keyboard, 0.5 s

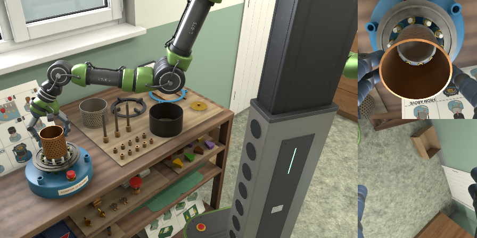R 476 683 1254, -20 84 51, -32 -55 77, 126, tips 0 -75 146, 12 74 147, -12 74 147. L -420 709 910, 0 100 0, -90 0 -44, 72, tips 0 44 145, 12 -46 146, -12 -45 147. Base. Camera 909, 2 57 82, 100 -3 0

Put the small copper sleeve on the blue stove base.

L> f10 x15
